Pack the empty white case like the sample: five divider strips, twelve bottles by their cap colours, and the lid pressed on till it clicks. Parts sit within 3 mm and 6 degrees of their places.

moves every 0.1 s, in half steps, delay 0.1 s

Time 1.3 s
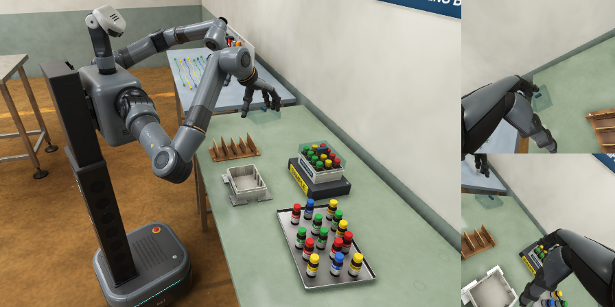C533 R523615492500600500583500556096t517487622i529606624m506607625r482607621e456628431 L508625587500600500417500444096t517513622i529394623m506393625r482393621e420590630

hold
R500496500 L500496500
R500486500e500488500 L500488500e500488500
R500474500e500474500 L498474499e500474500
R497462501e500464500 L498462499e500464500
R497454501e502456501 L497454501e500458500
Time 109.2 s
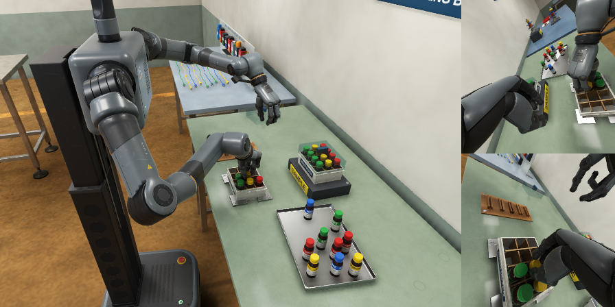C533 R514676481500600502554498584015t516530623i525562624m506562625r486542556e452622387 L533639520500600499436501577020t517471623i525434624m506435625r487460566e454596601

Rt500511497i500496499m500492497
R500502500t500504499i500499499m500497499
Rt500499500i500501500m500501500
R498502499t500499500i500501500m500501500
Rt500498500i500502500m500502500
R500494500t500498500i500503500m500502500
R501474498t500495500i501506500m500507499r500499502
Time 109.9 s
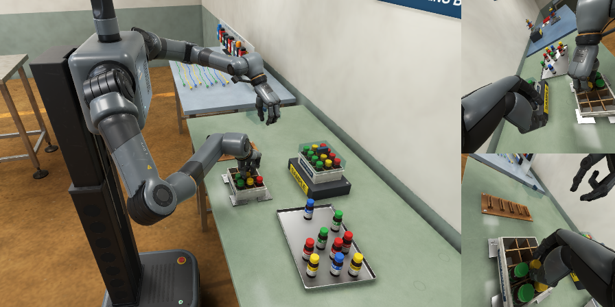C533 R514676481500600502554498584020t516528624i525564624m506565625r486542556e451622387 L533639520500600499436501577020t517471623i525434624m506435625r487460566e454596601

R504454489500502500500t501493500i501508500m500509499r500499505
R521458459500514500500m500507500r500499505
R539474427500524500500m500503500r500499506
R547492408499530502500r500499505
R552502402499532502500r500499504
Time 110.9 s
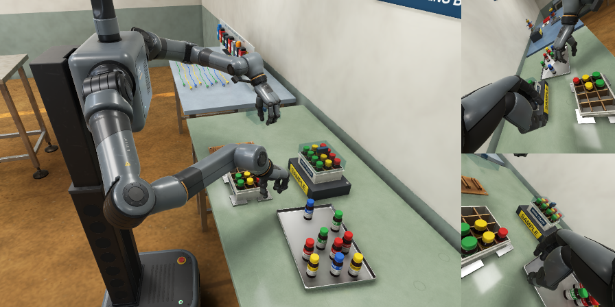C533 R533669443500600502584499554036t517520624i526573624m506573624r487540566e443611374 L533639520500600499436501577020t517471623i525434624m506435625r487460566e454596601

R550508401497532501500
R551508403498532499500
R553506404498532499500e505492498
R551504403498532499500
R550504405498532499500
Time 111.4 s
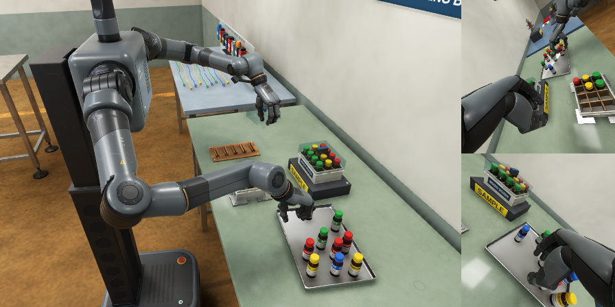C533 R547671416500600501596500527036t517520624i526573624m506573624r487540567e442609373 L533639520500600499436501577020t517471623i525434624m506435625r487460566e454596601

R540506423500526500500
R530504445500518500500
R516502472498510499500
R503500491
hold
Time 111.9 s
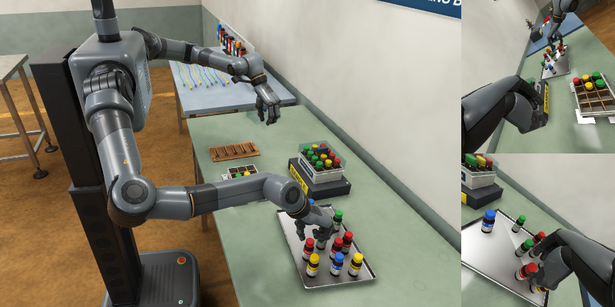C533 R554672400500600500600500509036t517520624i526573624m506573624r487540567e445609374 L533639520500600499436500577020t517471623i525434624m506435625r487460566e454596601

hold
hold
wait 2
R500506500t500505500i500496500m500495500
R500514500
R500518500t500505500m500495500
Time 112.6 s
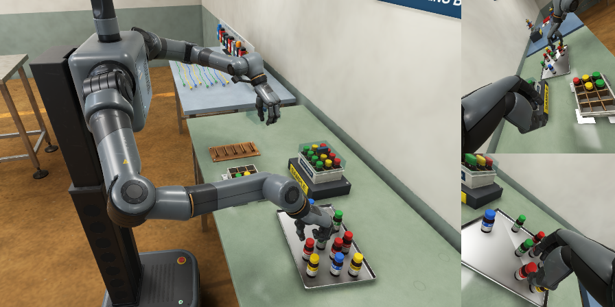C533 R554673400500600500600500509031t517523624i526571624m506571624r487540567e445610374 L533639520500600499436501577020t517471623i525434624m506435625r487460566e454596601

R500518500t500504500i500497500m500495500
R499518502t500504500i500497500m500495500
R499514502t500504500i500497500m500495500
R500510500t500504500i500497500m500495500
R500506500t500499500i500497500m500501500
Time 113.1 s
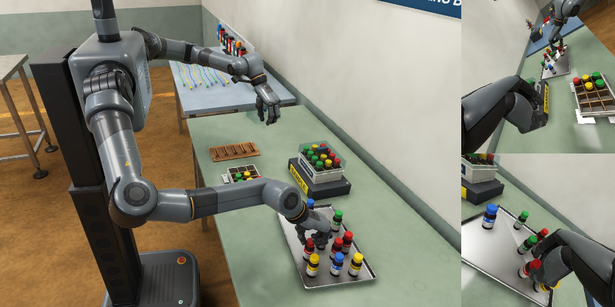C533 R554677400500600500600500509020t517529624i525566624m506564625r487540567e445612375 L533639520500600499436501577020t517471623i525434624m506435625r487460566e454596601

R500504500i500497501m500501500
Ri500497501
Ri500495500
Rt500503499i500498499m500499499
Rt500508499i500497499m500497499r500500498
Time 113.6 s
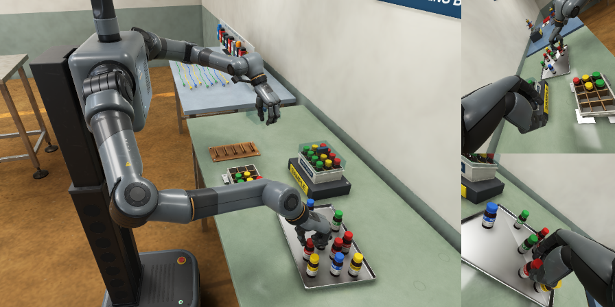C533 R554678400500600500600500509020t517527624i525562625m506564625r487540567e445612376 L533639520500600499436500577020t517471623i525434624m506435625r487460566e454596601

Rt501509498m500496499r500500497
Ri500496499r500500497
Rt501509498i500495498m500496499r500500497
Rt501510497i499494498m500495498r500500497
R500494500r500500497
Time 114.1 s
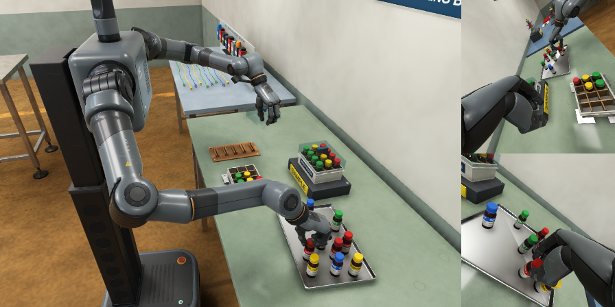C533 R554678400500600500600500509016t517529623i525562625m506563624r487540563e445612376 L533639520500600499436501577020t517471623i525434624m506435625r487460566e454596601

R500470500i499494498m500495498r500500497
R497442501r500500497
R494416511500496500500
R487406525499492502500t501511497r500501498
R476422555499482502500t501513497i499493498m500494498
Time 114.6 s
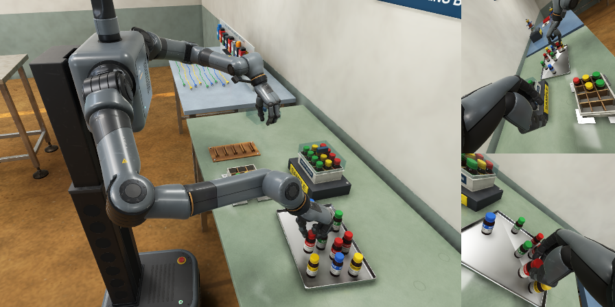C533 R554664402500600500599500511016t517530623i525562624m506563624r487540558e444605371 L533639520500600499436500577020t517471623i525434624m506435625r487460566e454596601

R466450584502474501500t501515496i499492498m500493497r500501499
R462470597502470501500r500501499
R460478601500468500500t502515496r500501499e511492500
R460480602500466500500r500501499
R458480602499466502500
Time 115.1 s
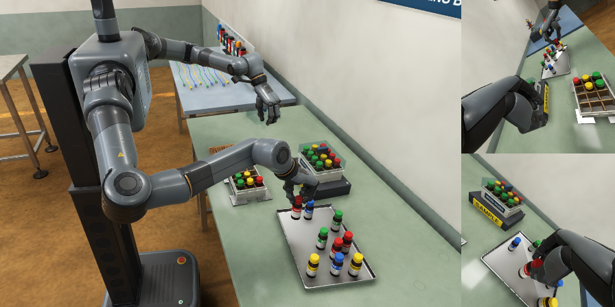C533 R546653423500600500595500533015t517530623i525562625m506562624r487542557e445602370 L533639520500600499436500577020t517471623i525434624m506435625r487460566e454596601

R457480604501468503500
R460480602502468501500
R460482602502468501500t501512497i499493498m500494498
R460482602500468500500t501511497i500494498
R460480602500466500500t501510497m500495498
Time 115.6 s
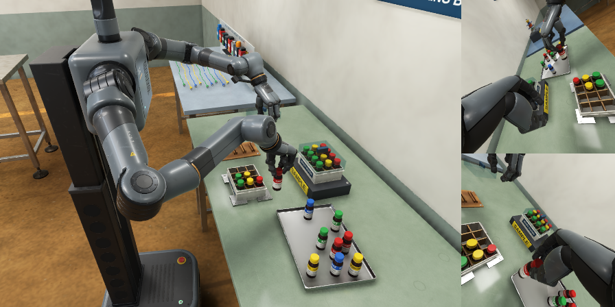C533 R535648451499600500580500560016t517530623i525562625m506562624r486542556e452604374 L533639520500600499436500577020t517471623i525434624m506435625r487460566e454597601

R460480601502466501500t501511497
R460490601502468501500
R462506597500470500500
R474544569500478500500
R487578538502488501500
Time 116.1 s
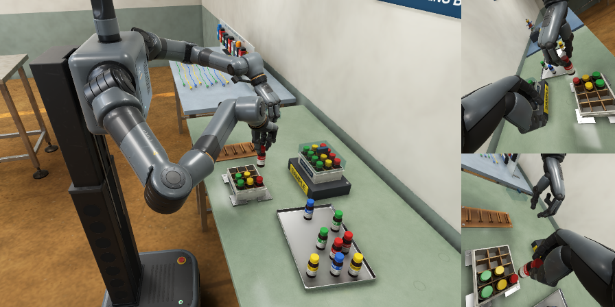C533 R524647481499600500557500582016t517530623i525562625m506562624r486542556e465611387 L533639520500600499436500577020t517471623i525434624m506435625r487460566e454597601

R495582513t502512497m500494498
R499564502t502514496i499493498m500493497
R501534498t502515496i499492498
Rt501513496i499493498
Rt501510497i500495498m500495498
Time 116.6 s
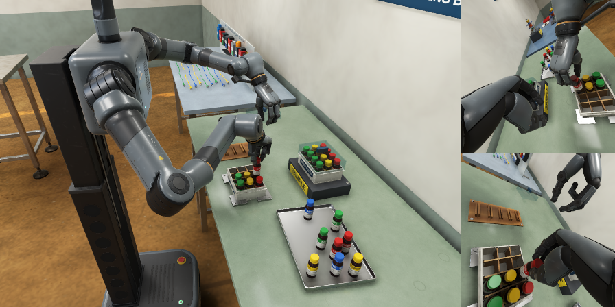C533 R523663484499600500554500584016t517530623i525562625m506562624r486542556e462617389 L533639520500600499436500577020t517471623i525434624m506435625r487460566e454597601

hold
R498500499
hold
hold
hold
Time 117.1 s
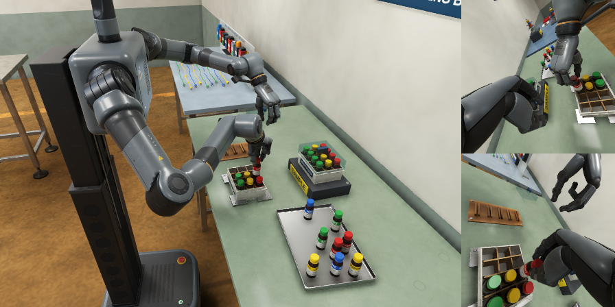C533 R523663484499600500554500584016t517529623i525562624m506562624r486542556e462617389 L533639520500600499436500577020t517471623i525434624m506435625r487460566e454597601

R498506499499500497500
R496516499498500495500
R496524501498500495500
R497530501
R502540501
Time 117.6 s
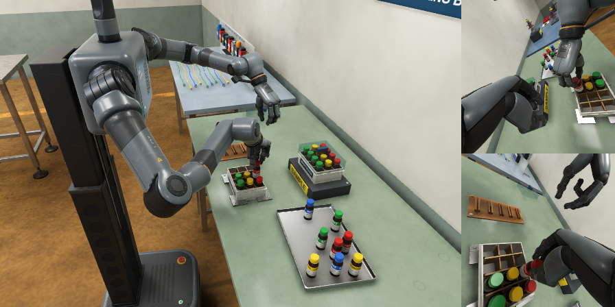C533 R523668484502600499554500584016t517529623i525562624m506562624r486542556e460619389 L533639520500600499436501577020t517471623i525434624m506435625r487460566e454597601

R502550501
R500546500
R500534500
R500516500
hold
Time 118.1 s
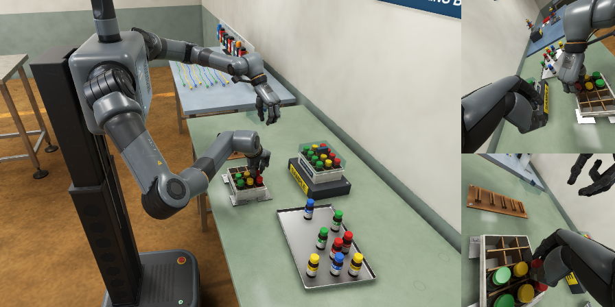C533 R523678484502600499554500584016t517529623i525562624m506562624r486542556e458622391 L533639520500600499436501577020t517471623i525434624m506435625r487460566e454597601

hold
R500502500t501505499i500497500m500497499
Rt499500500i500499500m500499500
R500502500t500499500i500501500m500501500
Rt500499500i500502500m500502500
Rt500499500i500503500m500503500
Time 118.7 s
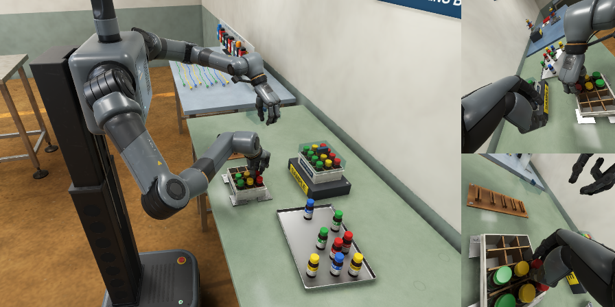C533 R523678483502600499554500584019t517527624i525563625m506563624r486542556e458622391 L533639520500600499436501577020t517471623i525434624m506435625r487460566e454597601

R498494499t500498500i500503500m500503500
R498476499t500492500i501508500m500508500r500499504
R501456496t500494500i501508500r500498506
R515442486500506500500r500498507
R534440470500512500500m500502500r500499506
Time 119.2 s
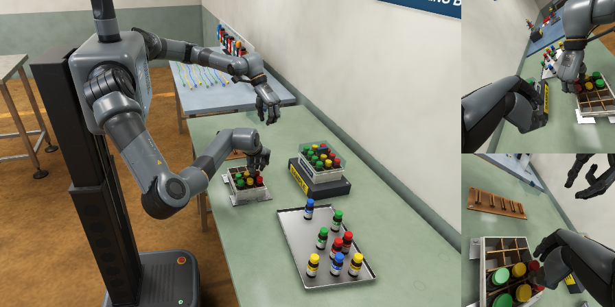C533 R523674483502600499554500584033t517522624i526571625m506571624r487541560e459620390 L533639520500600499436501577020t517471623i525434624m506435625r487460566e454597601

R556456450499520502500t500499500m500501500r500500504
R574476435501526503500
R585486428502530501500r500500501
R585488426500530500500r500500501
R583488425500530500500
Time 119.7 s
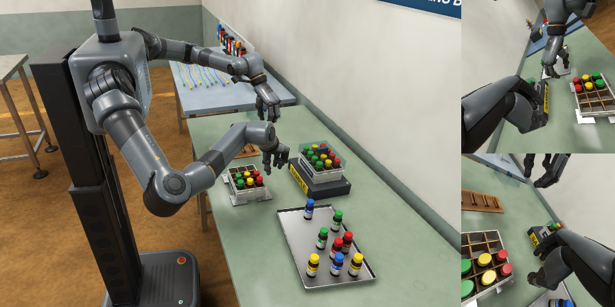C533 R539663469501600499570500572036t517520623i526573625m506573624r487540566e461615387 L533639520500600499436501577020t517471623i525434624m506435625r487460566e454597601

R583488425500532500500
R583490427500532500500
R583498427500530500500
R583510427501530498500
R582522429501530498500
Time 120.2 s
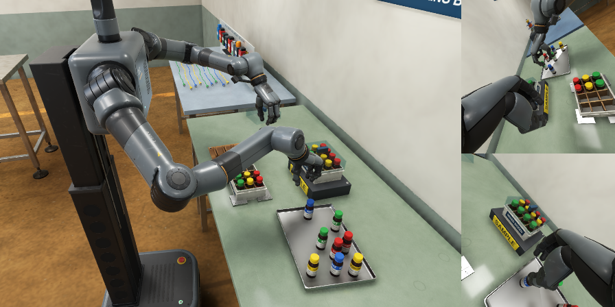C533 R561661448500600500587500549036t517520623i526573625m506573624r487540567e466612388 L533639520500600499436501577020t517471623i525434624m506435625r487460566e454597601

R579534432500528500500
R575544437500526500500
R560542449500522500500
R543530462499516497500
R524516481499508497500
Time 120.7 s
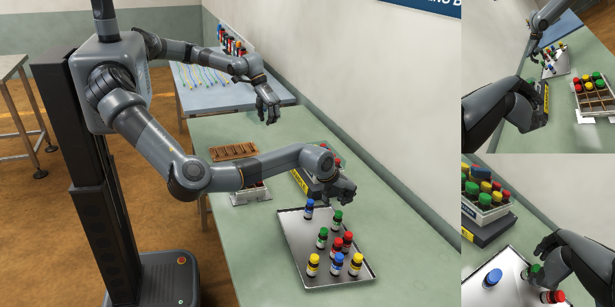C533 R582671429499600501597501524036t517520623i526573625m506573624r487540567e474612398 L533639520500600499436500577020t517471623i525434624m506435625r487460566e454597601

hold
hold
hold
hold
hold
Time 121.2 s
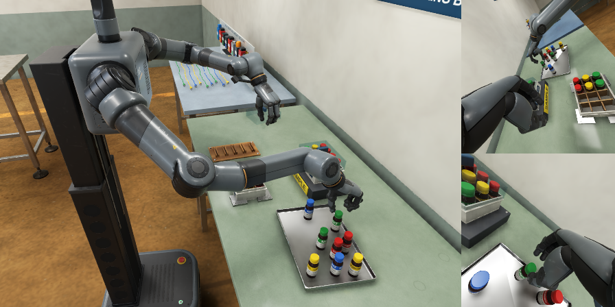C533 R584672428500600500598500522036t517520623i526573625m506573624r487540567e475612399 L533639520500600499436501577020t517471623i525434624m506435625r487460566e454597601

hold
R501506498t500505500i499495500m500495500
R501514498
R500520500t500505500i499495500m500495500
R500522500t500504500i499494500m500495500
R500520500t500504500i499494500m500495500
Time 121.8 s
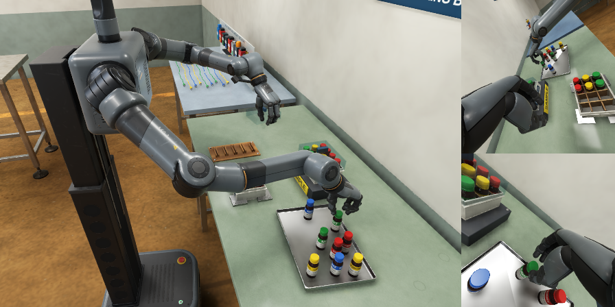C533 R584676427500600500598500522024t517526623i525567625m506567624r487540567e475613400 L533639520500600499436501577020t517471623i525434624m506435625r487460566e454597601

R499514502t500504500i499494500m500495500
R499510502t500501500i499494500m500495500
R498508499t500499500i500499500m500495500
Rt501503500i500497499m500499500
R501504498t501511498i500495498m500499499r500500498
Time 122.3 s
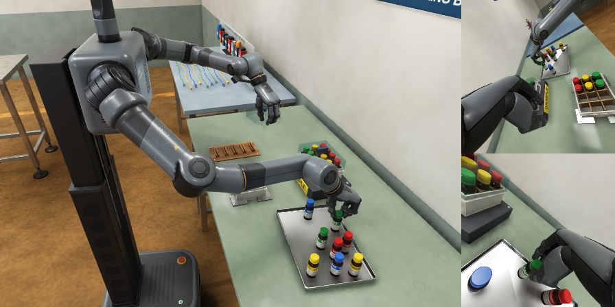C533 R584678427500600500598500522018t516526624i525562625m506561625r487540567e475614401 L533639520500600499436501577020t517471623i525434624m506435625r487460566e454597601

Rt502517496i499492498m500496498r500500497
R500502500t502517495i499491497m500494497r500500497
Rt502517495i499490497m500493497r500500497
Rr500500497
Rr500500497
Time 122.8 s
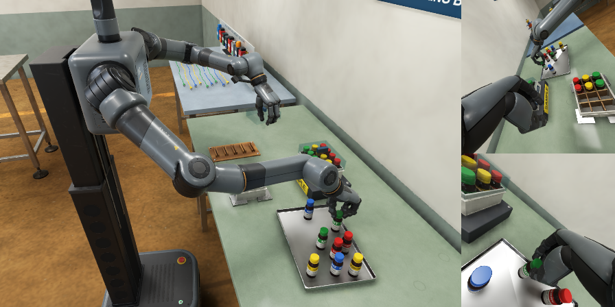C533 R584678427500600500598500522015t516529624i525562625m506561624r487540562e475614401 L533639520500600499436501577020t517471623i525434624m506435625r487460566e454597601

Rr500500497
hold
R500498500r500501497
R500476500e502486488
R500446500
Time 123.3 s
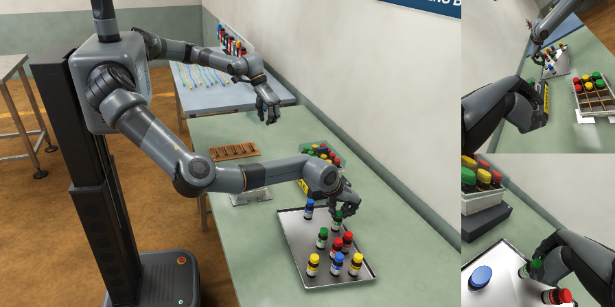C533 R584677427500600500598500522015t516529624i525562625m506561624r487541558e475613400 L533639520500600499436501577020t517471623i525434624m506435625r487460566e454596601

R498416499i499489497r500501499
R490404503500498500500t502515496i499490497m500494498
R473408518500492500500t502517495r500501499
R449426535499486502500
R430452549499482502500
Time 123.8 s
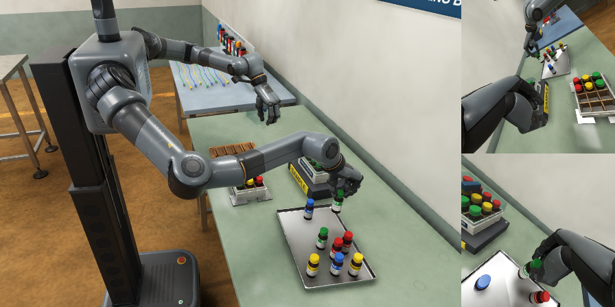C533 R579654431500600500596500527015t516529624i525562625m506561624r486543556e472607391 L533639520500600499436500577020t517471623i525434624m506435625r487460566e454596601

R418474558500478500500
R415486561499476502500
R414490563499476502500
R414490563501476503500e474498476
R412490562501476503500
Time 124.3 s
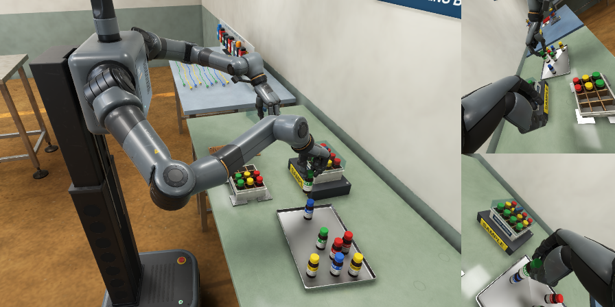C533 R559650447500600499589500545015t516529624i525562625m506561624r486543556e465608385 L533639520500600499436501577020t517471623i525434624m506435625r487460566e454596601

R413490561499476502500
R414490563500476500500
R414490563500476500500
R415490561501478503500
R417490562501478503500
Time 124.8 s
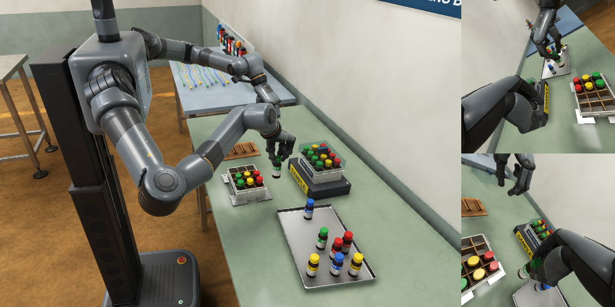C533 R533646466500600499576500565015t516529624i525562625m506561624r486543556e459609381 L533639520500600499436501577020t517471623i525434624m506435625r487460566e454596601

R417488562499476502500
R415488561499476502500
R415490561500476500500
R417502562500478500500
R425520556501480503500
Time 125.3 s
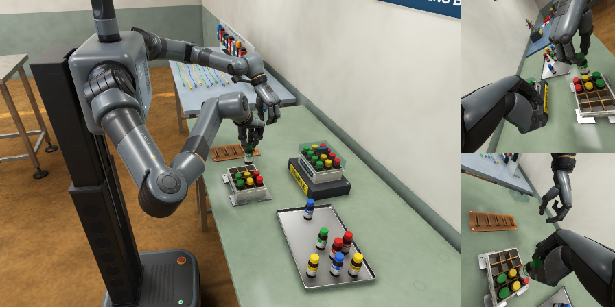C533 R513644481500600499562501579015t516529624i525562625m506561624r486543556e459611383 L533639520500600499436500577020t517471623i525434624m506435625r487460566e454596601

R451554538501486503500
R476580519500492500500
R494578506
R500560500
R500532500
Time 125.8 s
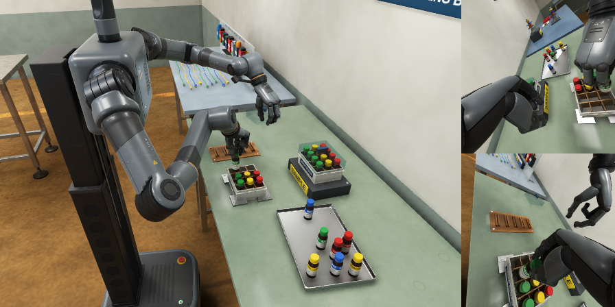C533 R504662488499600499554502584015t516529624i525562625m506561624r486543556e455620387 L533639520500600499436500577020t517471623i525434624m506435625r487460566e454596601

hold
hold
hold
hold
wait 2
R499504497504500499500
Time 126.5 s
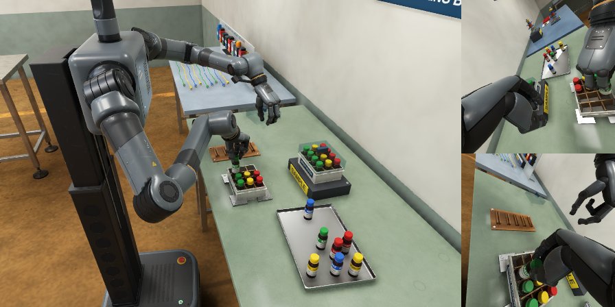C533 R504663488499600499554501584015t516529624i525562625m506561624r486543556e455620387 L533639520500600499436501577020t517471623i525434624m506435625r487460566e454596601

R499510497507500498500
R499520497507500498500
R500528500
R500542500503500499500t503516495i499489496m500493497
R501550503
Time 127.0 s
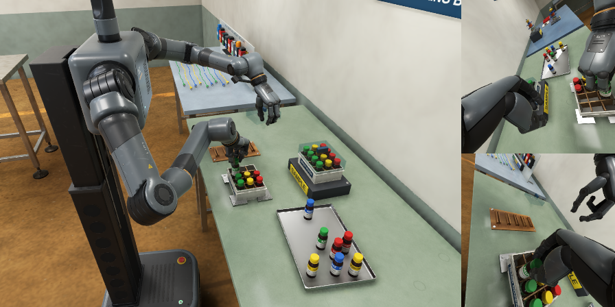C533 R504668488501600503554497584015t516529624i525562625m506561624r486543556e451622386 L533639520500600499436501577020t517471623i525434624m506435625r487460566e454596601

R499550502
R500538500
R500520500
R500506500
hold
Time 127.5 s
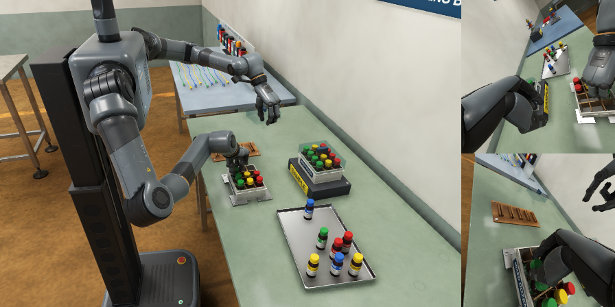C533 R504678488501600504554497584015t516529623i525561625m506560624r486543556e449624388 L533639520500600499436501577020t517471623i525434624m506435625r487460566e454596601

hold
R498500499t501509498i500495499m500497499
R498502499t500500501i500499500m500499500
R500502500t500499500i500501500m500501500
R500502500t500499500i500501500m500502500
R500500500t500499499i500502499m500503499
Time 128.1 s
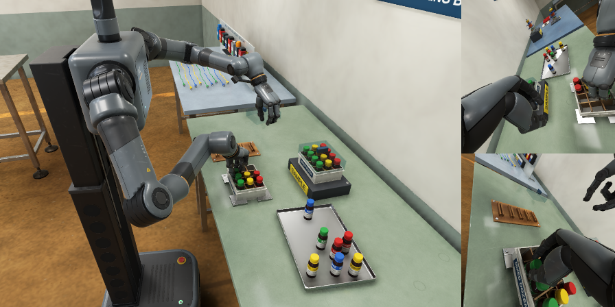C533 R504678488501600504554497584019t516527624i525563625m506562625r486543556e448625388 L533639520500600499436501577020t517471623i525434624m506435625r487460566e454596601

R500496500t500498500i500503500m500503500
R500478500t501492500i501511500m500510500r500499504
R499458496i501510500r500499505
R506446483500504500500t500496499m500507500r500499505
R516446465500510500500i500502499r500499506
